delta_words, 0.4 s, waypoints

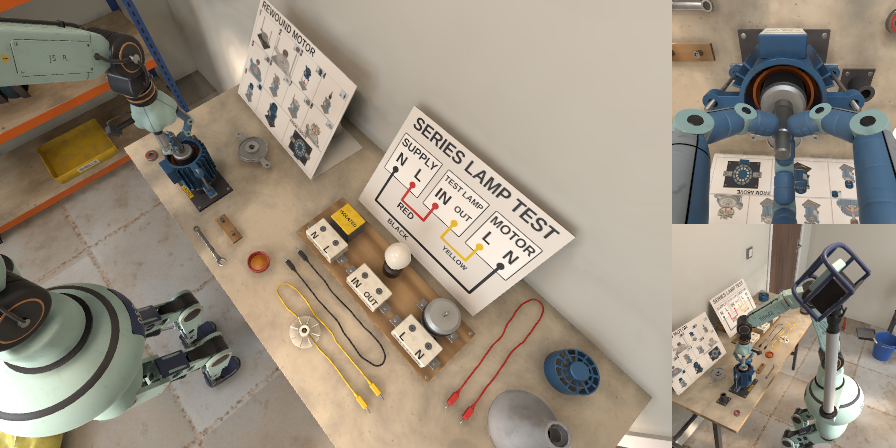R -384 682 538, 3 100 1, -17 0 99, 9, tips 0 -13 132, 10 6 132, -11 7 133. Base. Camera 865, 0 90 43, 100 0 0

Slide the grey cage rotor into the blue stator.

R left 1 down 8 open 5t500521481i474486470m528483469
